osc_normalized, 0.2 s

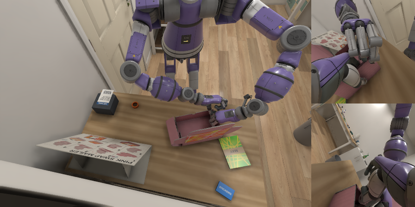R 414 148 74, 41 47 -78, -25 88 41, 19, tips 11 24 107, 17 73 107, 6 44 74, -10 40 66. L 457 134 28, -1 -13 -99, 4 99 -13, 8, tips 14 -42 124, 21 -66 125, 5 -63 124, -14 -60 120. Base. Camera 813 -128 828, -53 -8 -84, 1 99 -10

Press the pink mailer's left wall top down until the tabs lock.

[0.000, 0.000, 0.000, 0.000, 0.000, 0.000, 0.27, -0.003, 0.017, 0.000, 0.000, 0.000, 0.000, 0.000, 0.000, 0.000, 0.000, 0.000, 0.000, 0.000, 0.000, 0.000, 0.000, 0.000, 0.000, 0.93, 0.000, 0.000, 0.000, 0.000, 0.000, 0.000, -0.008, 0.001, 0.002, 0.004, -0.007, 0.002, 0.000, 0.000, 0.000]
